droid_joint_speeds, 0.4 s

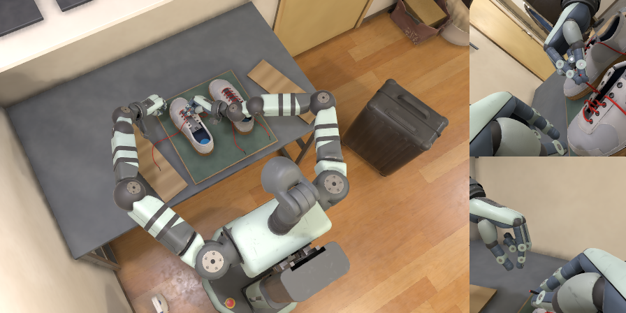R joints 91 36 80 103 15 25 -29, 589 22 916, 16 74 -65, 97 -1 23, 0, tips 11 36 105, 14 43 105, 5 37 55, -8 35 49. L joints 105 27 57 60 11 -47 -88, 642 94 913, 6 -29 -96, -32 90 -29, 0, tips 13 -31 104, 13 -48 105, 5 -36 63, -8 -34 56. Torso joints 636. Base. Camera -30 280 2260, 27 -23 -94, -51 -86 6

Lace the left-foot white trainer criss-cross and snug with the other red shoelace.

[0.07, 0.11, 0.21, 0.22, 0.08, 0.27, 0.62, 1.00, 0.000, 0.000, 0.000, 0.000, 0.000, 0.000, 0.000, 0.000, 0.000, 0.000, 0.000, 0.000, 0.00, 0.00, 0.00, 0.00, 0.00, 0.00, 0.00, 1.00, 0.000, 0.000, 0.000, 0.000, 0.000, 0.000, 0.000, 0.000, 0.000, 0.000, 0.000, 0.000, 0.001, 0.000, 0.000, 0.000]
